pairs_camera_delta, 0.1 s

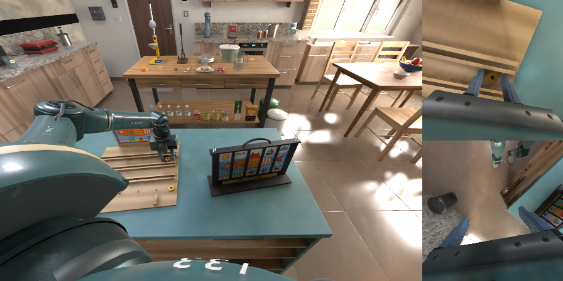R 362 115 123, 0 76 64, -83 -36 43, 110. L -204 82 779, -1 76 65, 99 -7 9, 39. Base. Head 34 40. Camera 585, 0 -76 -64

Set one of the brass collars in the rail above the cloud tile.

R: position x=+0 y=+0 z=+0 | L: position x=+0 y=+0 z=+0 grip=-37 | base forward=+0 left=+0 turn_left=+0.0 | head pan=-0.1 tilt=+0.0
